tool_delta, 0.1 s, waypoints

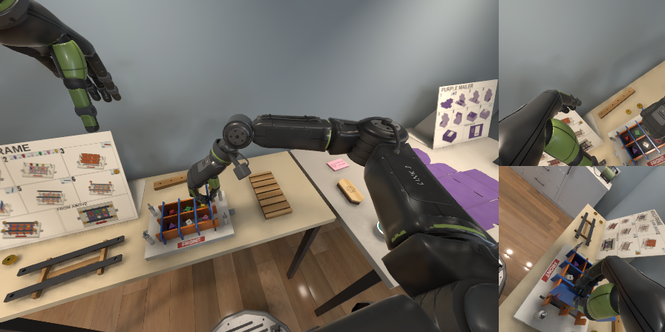R -118 407 306, 1 100 2, -96 1 -28, 1, tips 15 39 124, 24 54 125, 6 54 125, -10 42 56, -22 41 51. L -245 125 281, 0 100 0, 29 0 -96, 96, tips 15 12 123, 21 -106 124, 4 -106 125, -13 -107 122, -28 -104 102. Base. Camera 549, 0 68 74, 100 0 0

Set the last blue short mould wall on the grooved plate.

R500500511500500500499t501510496i499495498m500494497r501499500l501499501 L500500500500500500500 B500500500
